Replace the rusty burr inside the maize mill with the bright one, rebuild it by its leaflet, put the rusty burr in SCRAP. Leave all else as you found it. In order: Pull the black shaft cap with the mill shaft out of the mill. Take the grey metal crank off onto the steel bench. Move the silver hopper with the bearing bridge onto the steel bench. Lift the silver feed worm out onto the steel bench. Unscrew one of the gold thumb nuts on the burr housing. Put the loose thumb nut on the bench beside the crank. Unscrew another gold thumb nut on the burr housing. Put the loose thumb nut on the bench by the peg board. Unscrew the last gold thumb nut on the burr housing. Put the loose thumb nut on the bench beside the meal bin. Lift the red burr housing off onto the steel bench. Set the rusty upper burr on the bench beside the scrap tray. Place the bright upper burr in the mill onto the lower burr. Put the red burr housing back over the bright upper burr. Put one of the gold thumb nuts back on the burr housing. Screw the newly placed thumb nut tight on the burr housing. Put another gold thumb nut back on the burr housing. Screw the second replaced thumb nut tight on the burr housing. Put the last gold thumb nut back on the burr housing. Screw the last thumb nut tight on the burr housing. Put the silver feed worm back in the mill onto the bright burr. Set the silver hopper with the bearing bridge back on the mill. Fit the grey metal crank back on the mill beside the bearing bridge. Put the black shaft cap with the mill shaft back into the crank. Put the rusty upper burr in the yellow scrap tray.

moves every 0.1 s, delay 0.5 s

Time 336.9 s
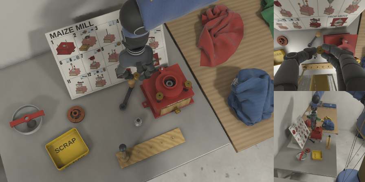C567 R498756379499600500595501531013t500481675i515517678m485516677e588611383

R527502513500465499500e525508499
R519508510500474500500e525526504
R511515505500486500500e519535507
R504519501e507527506
R500513498e499515504
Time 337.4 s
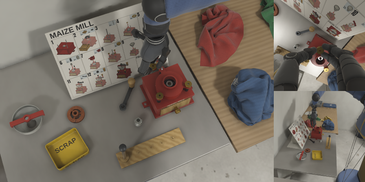C567 R514755388500600499556501583013t500481675i515517678m485516677e606614383

R499504498501500500500
hold
hold
hold
hold
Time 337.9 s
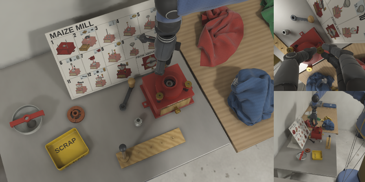C567 R521762392501600499527501596013t500481675i515517678m485516677e616624385

hold
R499498498
hold
hold
hold
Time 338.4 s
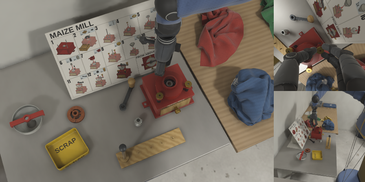C567 R521762392500600499527500596013t500481675i515517678m485516677e616625385

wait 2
R500500498
R500503498
R500504499
R499504499
R499503499i500490496
R500503498
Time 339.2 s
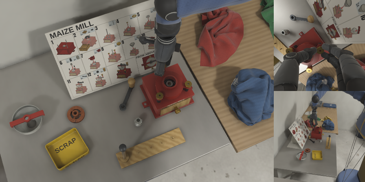C567 R521762392500600499527500596013t500481675i515517678m485516677e616625385

R500502498
hold
hold
R499499499500520500500
R498499499500540500500e504509501
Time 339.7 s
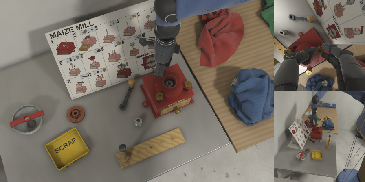C567 R521765392500600499527501596013t500481675i515517678m485516677e615626385

R498499499500549500500
R498499499500550500500
R499499500500550500500
R499499500500550500500e504511501
R499499500500550500500
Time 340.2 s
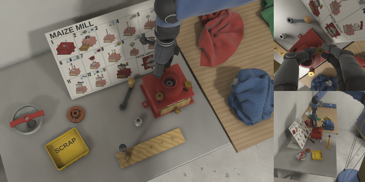C567 R521766391500600499545500590013t500481676i515516677m485516677e615628386

R499499500500549500500
R499499500500549500500e504511501
R499499500500549500500
R499499500500549500500e503510501
R500499500500550500500
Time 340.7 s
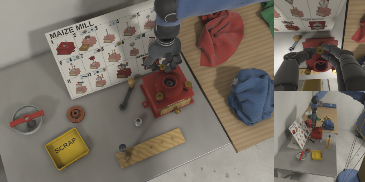C567 R521766392500600500598500520013t500481676i515516677m485517677e618633386

R500499499500550500500e504509500
R500499499500549500500
R500499499500550500500
R500499499500549500500e504508500
R500499499500549500500
